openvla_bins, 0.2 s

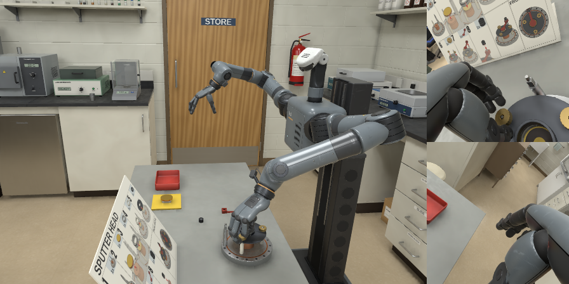R -53 -158 1657, -2 94 33, -99 1 -10, 96, tips 17 -13 122, 29 106 123, 6 107 125, -18 107 121. L 90 286 989, -3 94 33, 79 -18 59, 29, tips 16 -24 124, 26 -69 125, 6 -69 125, -13 -41 66. Base. Camera 681, 2 -95 -33

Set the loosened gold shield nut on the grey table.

128 128 128 128 128 128 255 128 128 128 128 128 128 128 128 128 128 128 128 128 128 128 128 128 128 70 129 125 128 128 129 128 128 129 128 128 128 128 128 128 128
